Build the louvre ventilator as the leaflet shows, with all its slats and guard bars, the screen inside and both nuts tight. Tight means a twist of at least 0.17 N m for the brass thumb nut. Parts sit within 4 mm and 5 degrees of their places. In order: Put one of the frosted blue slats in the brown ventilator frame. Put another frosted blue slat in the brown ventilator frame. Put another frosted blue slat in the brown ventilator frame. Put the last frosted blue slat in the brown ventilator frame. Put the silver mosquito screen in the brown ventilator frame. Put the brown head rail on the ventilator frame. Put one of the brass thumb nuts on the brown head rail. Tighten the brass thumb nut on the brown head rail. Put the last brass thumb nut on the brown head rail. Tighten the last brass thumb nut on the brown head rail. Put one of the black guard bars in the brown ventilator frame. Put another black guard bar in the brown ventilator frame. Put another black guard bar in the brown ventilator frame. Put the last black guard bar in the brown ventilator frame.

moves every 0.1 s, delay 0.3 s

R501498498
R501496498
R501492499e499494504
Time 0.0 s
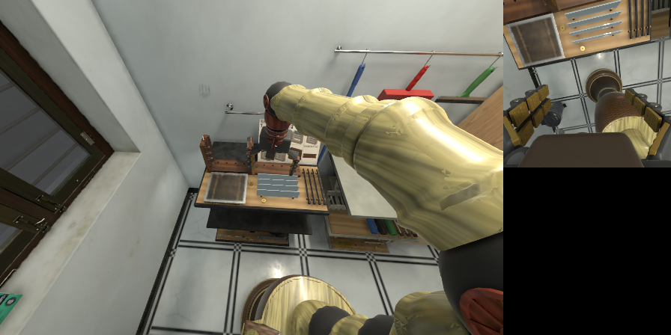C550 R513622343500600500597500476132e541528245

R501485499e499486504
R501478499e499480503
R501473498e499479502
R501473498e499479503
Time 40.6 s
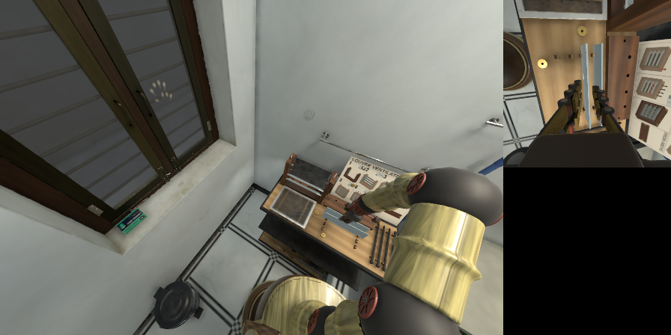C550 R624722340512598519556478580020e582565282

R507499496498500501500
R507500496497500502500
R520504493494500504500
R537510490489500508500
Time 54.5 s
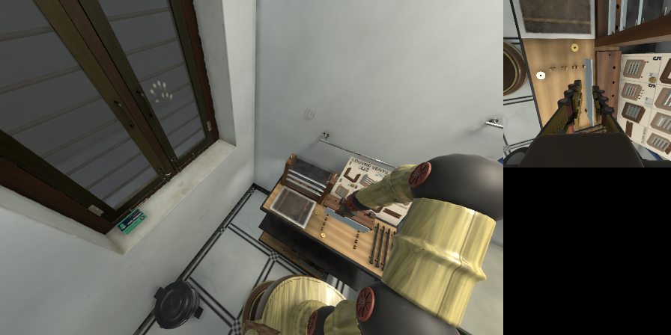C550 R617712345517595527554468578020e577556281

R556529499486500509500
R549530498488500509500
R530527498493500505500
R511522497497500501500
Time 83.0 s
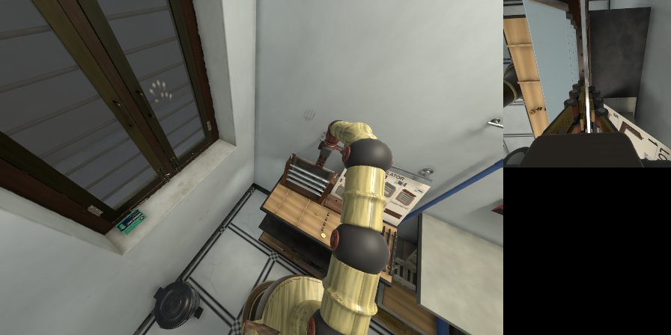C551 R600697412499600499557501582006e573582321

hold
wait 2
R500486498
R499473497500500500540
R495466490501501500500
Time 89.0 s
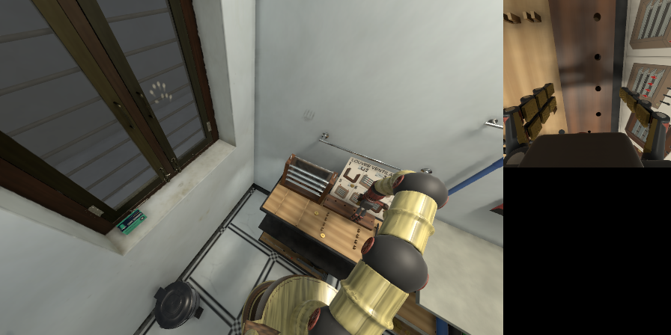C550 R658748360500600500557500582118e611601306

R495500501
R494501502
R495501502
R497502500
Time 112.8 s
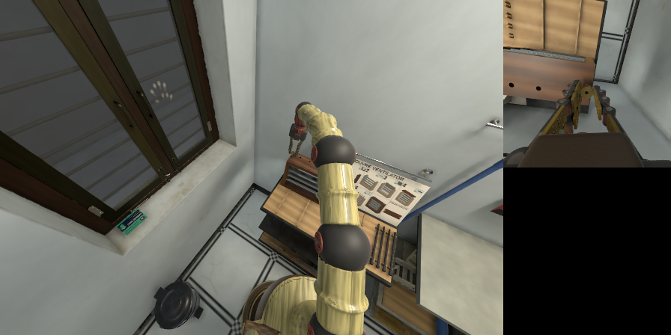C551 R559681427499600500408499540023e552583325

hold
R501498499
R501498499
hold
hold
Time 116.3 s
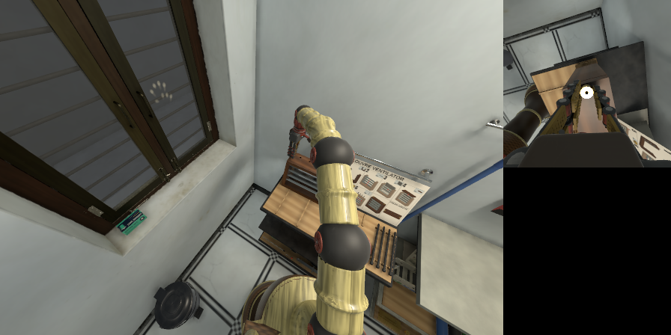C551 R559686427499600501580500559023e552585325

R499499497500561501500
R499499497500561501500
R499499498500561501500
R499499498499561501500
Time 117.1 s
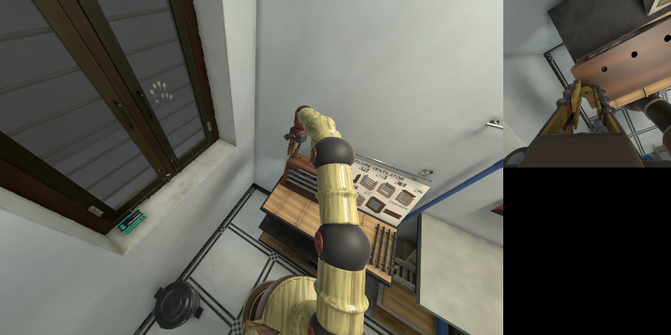C551 R559686428499600500543501410022e552585326

R500499498500561501500
R500499498500561501500
R500499498500561501500
R500499498500556500500
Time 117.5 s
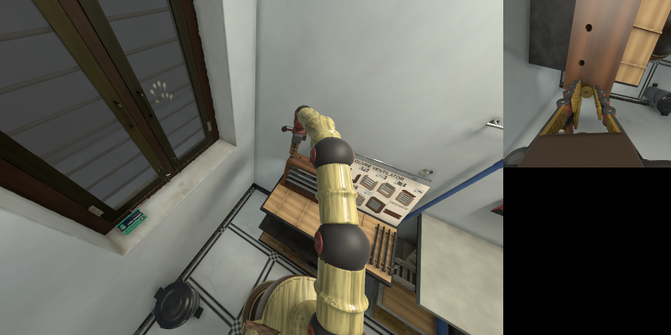C551 R559686428499600500458500409022e552586326

R500499498500536500500
hold
hold
hold
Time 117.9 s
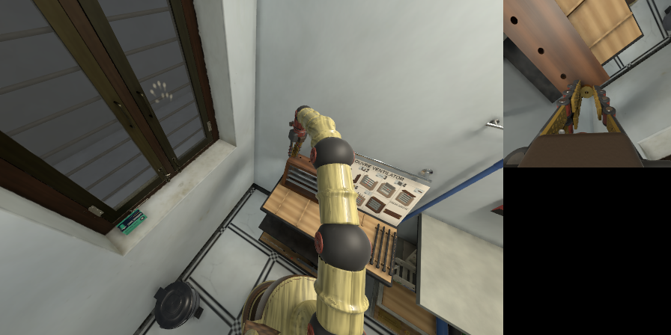C551 R559686428499600501404499473022e552585326

R501499497500500501514
R501499497500500501508
hold
hold
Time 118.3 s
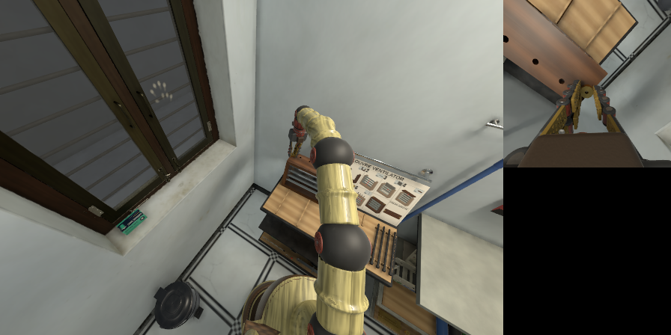C551 R559686428499600501401499485022e552585326

R501497499500500500500
hold
hold
hold
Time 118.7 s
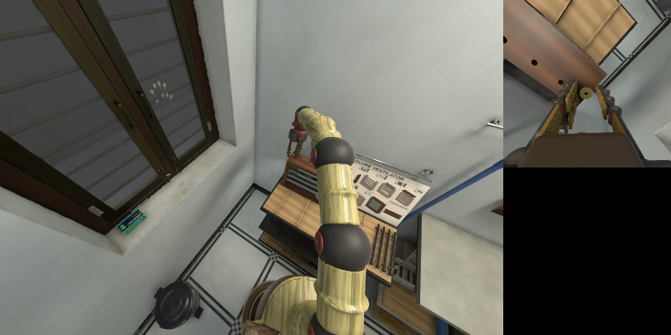C551 R559686427499600500401499485036e553585325

R501498498500487500500
R501498498500463500500
R501498498501445500500
R500498498501439500500
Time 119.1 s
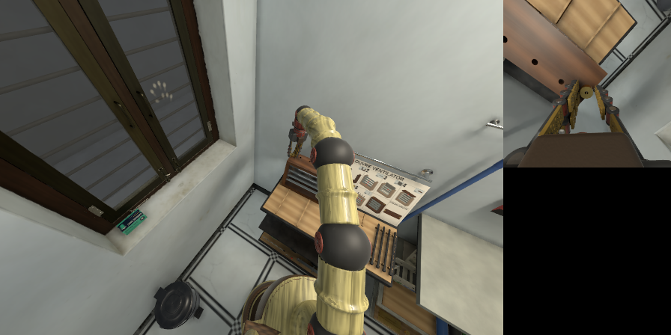C551 R559686427499600500401499484031e553586326

R501498497501439500500
R501498497500438500500
R501498498500438499500
R501498499501438500500
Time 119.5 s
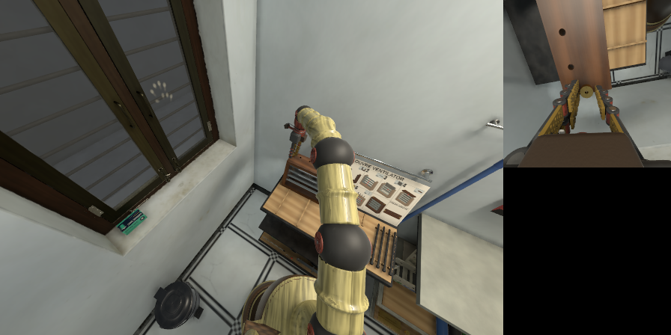C551 R559686427499600500441500419031e552586326

R500498498500439500500
R501498498500439500500
R501499498501438500500
R501498498501438500500
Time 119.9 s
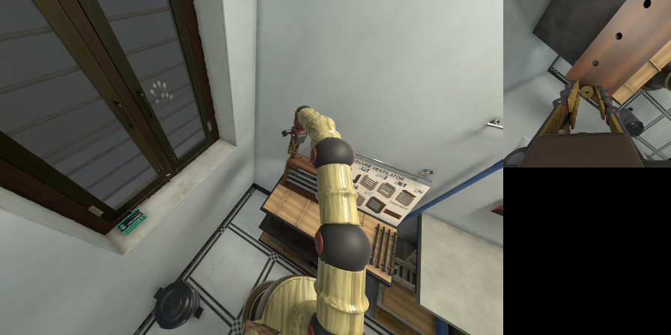C551 R559686427499600500527501404031e553586326

R501497498500439500500
R501498498500439500500
R501499498501438500500
R501498498501438500500
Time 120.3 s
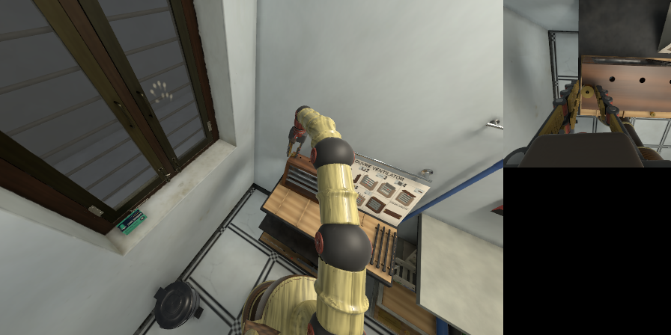C551 R559686427499600500592501460031e553586326

R501497498501439499500
R501498498501439499500
R500498498500438500500
R500498498500438500500
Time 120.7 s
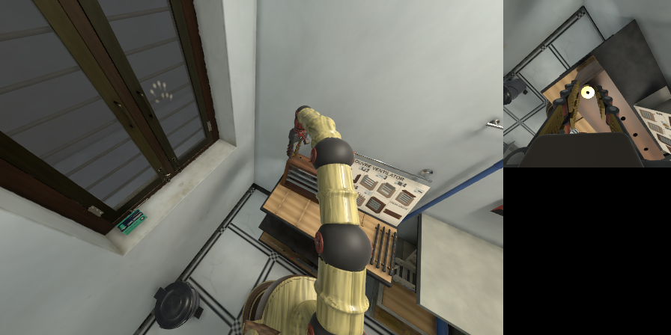C551 R559686427499600500588501547031e553586326

R501499499501439500500
R501498498501439500500
R501498498500438500500
R501497498500438500500
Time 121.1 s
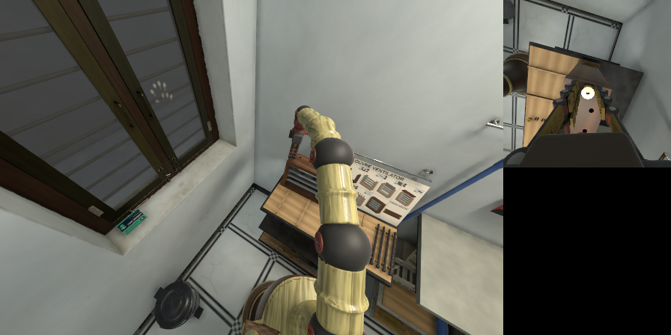C551 R559686427499600500518500598031e552586326

R501498498501438500500
R501498498501439500500
R501498497501452500488
R500498498500476500500
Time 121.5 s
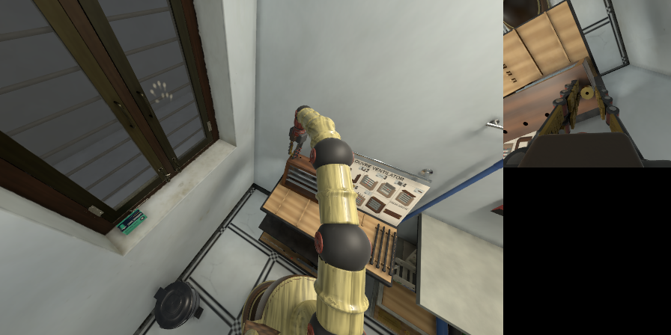C551 R559686427499600500435499576031e553586326

R500498498500493500500
hold
R501498498
hold
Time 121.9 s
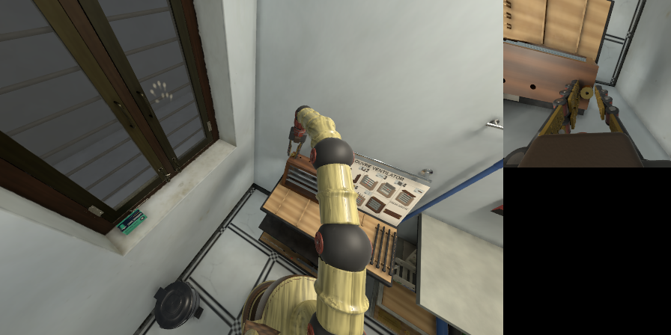C551 R559686427499600500405499530027e552586326

R501498498500514500500
R501498498500538500494
R501498498500555500500
R501498498500561500500
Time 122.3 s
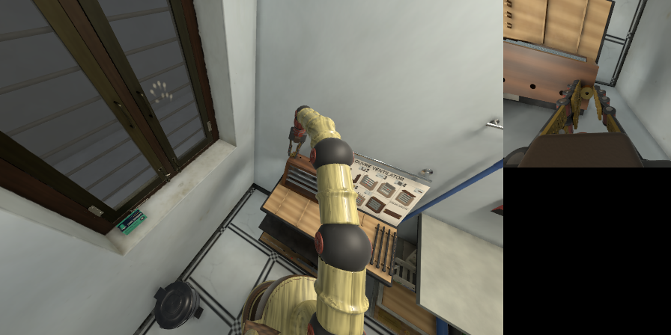C551 R559686427499600500405499532023e552586326

R501498498500561500500
R501498498500561500500
R501498497500562501500
R501498497500562501500
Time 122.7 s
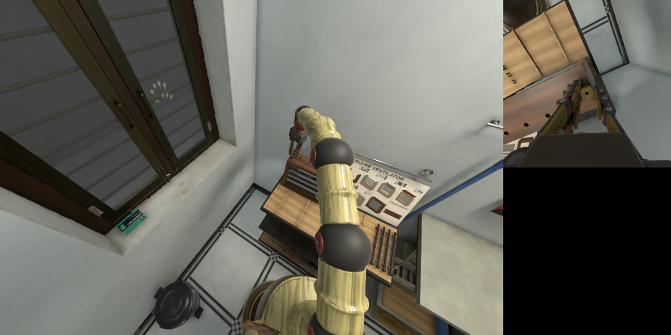C551 R559686427499600500455499589022e553586325

R501498497499562501500
R501498497499562500500
R501498496499562500500
R500498496499561501500
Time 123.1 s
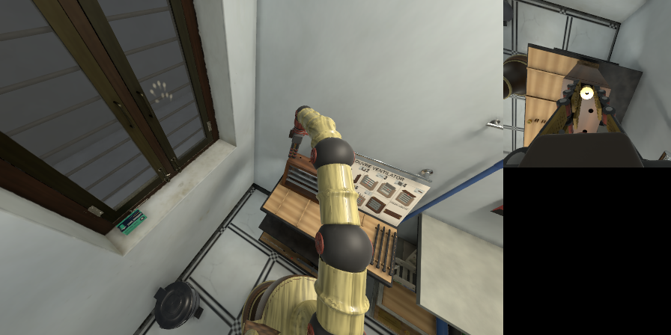C551 R559686427499600501541500591022e553585325

R500498496499561501500
R500498497499562501500
R500499497499562500500
R500498497500562501500
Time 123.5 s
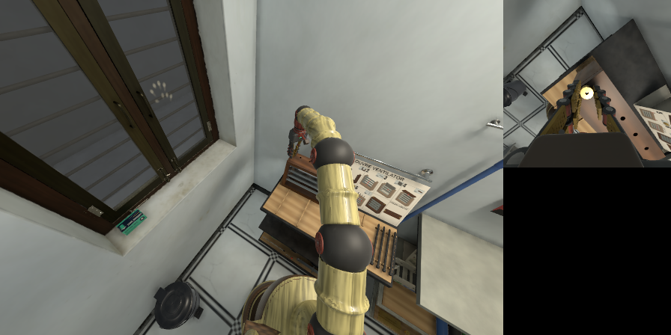C551 R559686427499600501597501525022e552585325

R499498497500562501500
R499498497500561501500
R499498497499561501500
R499498498499562501500
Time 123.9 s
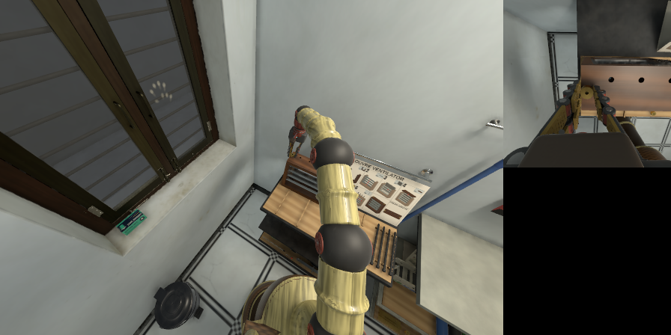C551 R559686427499600501579501439022e552586325

R499498498500562501500
R499498498500562500500
R499498498500561500500
R499498498500561501500
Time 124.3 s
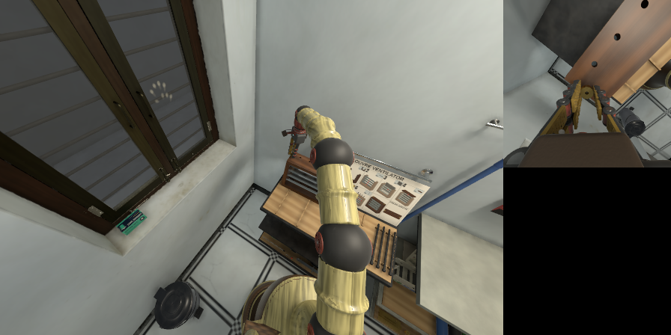C551 R559686427499600500502500400022e552586325

R499498498500562501500
R500498498500562501500
R500498498500548500500
R500498498500524500500
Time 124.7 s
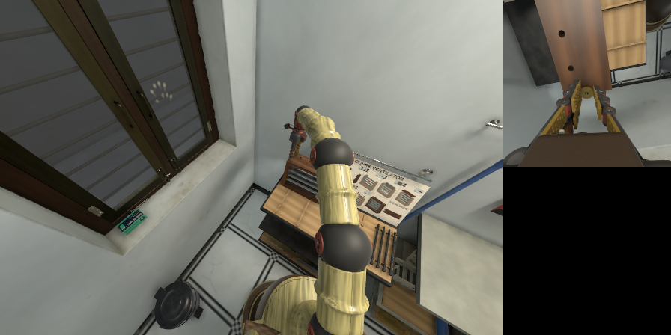C551 R559686427499600500424499436022e552586326

R500498498500507500500
Re502507509
hold
hold
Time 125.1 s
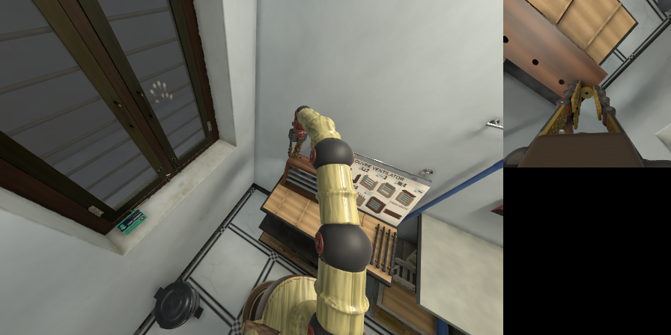C551 R559686427499600500401499485022e552586325

hold
R500498498500500501514
R500498498500500501508
hold
hold
